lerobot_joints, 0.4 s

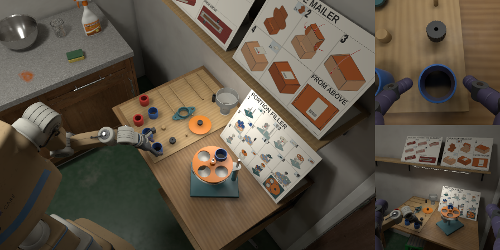R joints 81 42 -28 138 -51 4 -149, 283 -25 603, 18 98 -7, 98 -18 1, 126, tips 0 -74 146, 0 74 147. L joints -20 5 40 118 -10 -76 127, 232 575 53, 26 46 -85, 87 -50 0, 66, tips 0 42 146, 0 -41 147. Torso joints 681. Base. Camera 704 -8 1289, -27 51 -82, 89 46 0
{"right_j1.pos": 80.6, "right_j2.pos": 41.8, "right_j3.pos": -28.0, "right_j4.pos": 138.0, "right_j5.pos": -51.0, "right_j6.pos": 4.1, "right_j7.pos": -149.1, "right_grip.pos": 100, "right_thumb_x.pos": 0.0, "right_thumb_y.pos": -74.4, "right_thumb_z.pos": 146.1, "right_index_x.pos": 0.0, "right_index_y.pos": 73.6, "right_index_z.pos": 146.7, "left_j1.pos": -19.6, "left_j2.pos": 5.0, "left_j3.pos": 40.0, "left_j4.pos": 117.6, "left_j5.pos": -9.6, "left_j6.pos": -76.0, "left_j7.pos": 127.1, "left_grip.pos": 52, "left_thumb_x.pos": 0.0, "left_thumb_y.pos": 41.8, "left_thumb_z.pos": 145.5, "left_index_x.pos": 0.0, "left_index_y.pos": -40.9, "left_index_z.pos": 146.5, "t1.pos": 680.7, "forward.pos": 0.0, "left.pos": 0.0, "turn_left.pos": 0.0}

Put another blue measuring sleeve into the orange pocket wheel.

{"right_j1.pos": 80.7, "right_j2.pos": 41.7, "right_j3.pos": -28.1, "right_j4.pos": 138.1, "right_j5.pos": -51.0, "right_j6.pos": 4.1, "right_j7.pos": -149.0, "right_grip.pos": 100, "right_thumb_x.pos": 0.0, "right_thumb_y.pos": -74.4, "right_thumb_z.pos": 146.1, "right_index_x.pos": 0.0, "right_index_y.pos": 73.6, "right_index_z.pos": 146.8, "left_j1.pos": -20.4, "left_j2.pos": 5.9, "left_j3.pos": 40.0, "left_j4.pos": 117.3, "left_j5.pos": -12.9, "left_j6.pos": -75.3, "left_j7.pos": 131.1, "left_grip.pos": 48, "left_thumb_x.pos": 0.0, "left_thumb_y.pos": 36.8, "left_thumb_z.pos": 145.5, "left_index_x.pos": 0.0, "left_index_y.pos": -35.9, "left_index_z.pos": 146.5, "t1.pos": 680.7, "forward.pos": 0.0, "left.pos": 0.0, "turn_left.pos": 0.0}
